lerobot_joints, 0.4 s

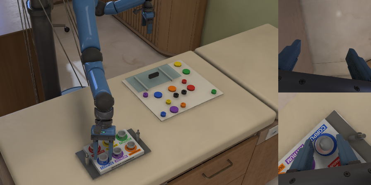R joints 93 42 56 -8 -69 -165, 13 -912 832, -15 -47 -87, -95 30 0, 48. L joints -18 22 93 0 -115 18, 529 67 816, 0 0 -100, 0 100 0, 94. Torso joints 598. Base. Camera -171 -1821 1925, 26 73 -63, 95 -30 4
{"right_j1.pos": 93.2, "right_j2.pos": 42.4, "right_j3.pos": 55.5, "right_j4.pos": -7.7, "right_j5.pos": -69.0, "right_j6.pos": -164.6, "right_grip.pos": 51, "left_j1.pos": -18.3, "left_j2.pos": 21.9, "left_j3.pos": 93.0, "left_j4.pos": 0.0, "left_j5.pos": -114.8, "left_j6.pos": 18.3, "left_grip.pos": 100, "t1.pos": 598.2, "forward.pos": 0.0, "left.pos": 0.0, "turn_left.pos": 0.0}

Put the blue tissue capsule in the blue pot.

{"right_j1.pos": 91.6, "right_j2.pos": 40.8, "right_j3.pos": 65.1, "right_j4.pos": -8.2, "right_j5.pos": -77.2, "right_j6.pos": -164.1, "right_grip.pos": 39, "left_j1.pos": -18.2, "left_j2.pos": 21.9, "left_j3.pos": 92.9, "left_j4.pos": 0.0, "left_j5.pos": -114.8, "left_j6.pos": 18.2, "left_grip.pos": 100, "t1.pos": 598.2, "forward.pos": -0.1, "left.pos": 0.2, "turn_left.pos": 0.0}
